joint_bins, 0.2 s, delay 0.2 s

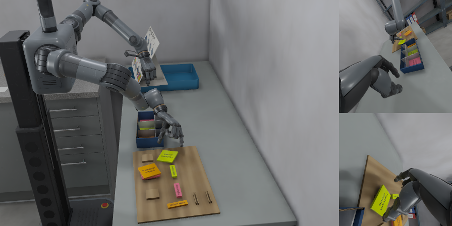R joints 77 46 -112 103 46 -95 110, 543 -242 77, -20 -51 -83, 84 -52 12, 62, tips 17 -7 123, 28 99 125, 6 44 75, -13 40 67. L joints 86 96 -106 126 126 -27 -51, 464 232 172, 4 -8 -100, -38 92 -8, 10, tips 17 -28 124, 25 -65 125, 6 -44 75, -13 -40 67. Torso joints 767. Base. Camera 454 -1511 909, 6 88 -47, 100 -9 -3

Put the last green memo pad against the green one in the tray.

122 123 126 121 122 131 133 165 128 128 128 128 128 128 128 128 128 128 128 128 128 128 128 128 128 128 128 26 128 128 128 128 128 128 128 128 128 128 128 128 128 128 128 128
